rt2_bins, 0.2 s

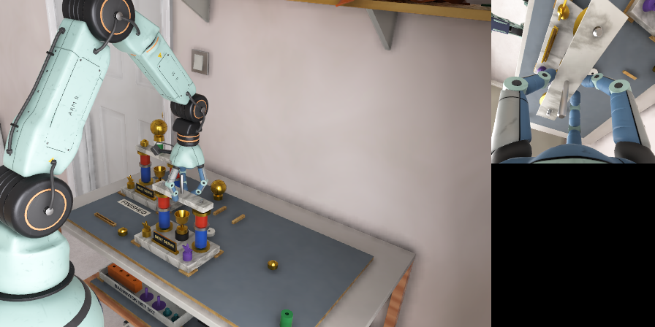R 410 16 183, -4 1 -100, 100 -3 -4, 36, tips 0 -37 147, 17 13 143, -15 13 144. Base. Camera -351 -727 754, 74 53 -41, 60 -80 6

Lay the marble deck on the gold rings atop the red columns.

0 128 128 125 128 128 128 217 128 128 128 129 128 128 128 127 128 128 128 128
